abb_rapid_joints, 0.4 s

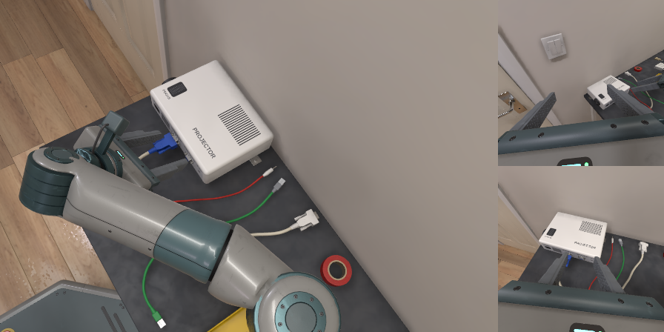R joints 94 -6 -85 117 -127 104 108, 507 188 146, 66 19 -73, 19 -98 -8, 64. L joints 12 70 47 113 -79 89 -5, 484 533 351, 79 -41 -45, -46 -89 0, 128. Torso joints 570. Camera 391 -111 819, 31 26 -91, 82 -56 12
T_ROB_R: MoveAbsJ [94.3,-6.2,-84.9,117.1,-126.8,103.7,108.5], vmax, fine, tool0;
T_ROB_R: g_MoveTo 64.0;
T_ROB_L: MoveAbsJ [12.5,70.3,47.3,112.8,-79.0,89.3,-4.9], vmax, fine, tool0;
T_ROB_L: g_MoveTo 128.0;
Set_torso [570.2];

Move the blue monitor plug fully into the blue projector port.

T_ROB_R: MoveAbsJ [102.2,-21.2,-96.9,102.3,-118.3,101.1,123.0], vmax, fine, tool0;
T_ROB_L: MoveAbsJ [12.5,70.3,47.2,113.0,-78.9,89.2,-4.8], vmax, fine, tool0;
